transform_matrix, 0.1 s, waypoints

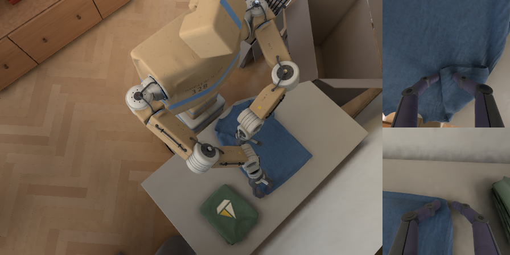R 600 -91 735, 67 0 -74, 0 -100 0, 21, tips 0 -19 146, 0 18 147. L 350 -20 742, 0 0 -100, 37 -93 0, 27, tips 0 21 146, 0 -22 147. Base. Camera 419 -358 1941, -22 17 -96, 65 76 -2
right matrix: 0.739 0.003 0.673 0.600 0.003 -1.000 0.002 -0.091 0.673 0.000 -0.739 0.735; gripper: 0.021; thumb: 0.000 -0.019 0.146; index: 0.000 0.018 0.147
left matrix: 0.928 0.373 0.003 0.350 0.373 -0.928 -0.002 -0.020 0.002 0.003 -1.000 0.742; gripper: 0.027; thumb: 0.000 0.021 0.146; index: 0.000 -0.022 0.147
base: 0.000 0.000 0.000

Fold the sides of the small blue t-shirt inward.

right matrix: 0.740 0.010 0.673 0.600 0.008 -1.000 0.005 -0.085 0.673 0.002 -0.740 0.735; gripper: 0.005; thumb: 0.000 -0.011 0.146; index: 0.000 0.010 0.147
left matrix: 0.924 0.382 0.005 0.350 0.382 -0.924 -0.003 -0.020 0.003 0.005 -1.000 0.742; gripper: 0.011; thumb: 0.000 0.012 0.146; index: 0.000 -0.015 0.147
base: 0.001 0.000 0.000
